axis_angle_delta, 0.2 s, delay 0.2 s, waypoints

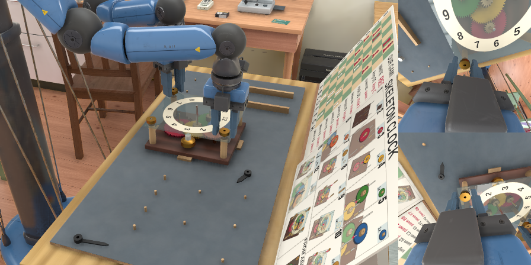R 608 -121 105, 0 0 -100, -100 -1 0, 32. L 418 33 104, 0 0 -100, -50 -86 0, 32. Base. Camera 822 -965 685, -26 79 -56, 95 31 0

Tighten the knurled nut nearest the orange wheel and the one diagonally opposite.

right rotation: -0.03 -0.04 -1.00 10.0; gripper: 0.0
left position: 0.0 0.0 0.0; rotation: 0.01 -0.01 -1.00 10.2; gripper: 0.0
base: 0.0 0.0 0.0
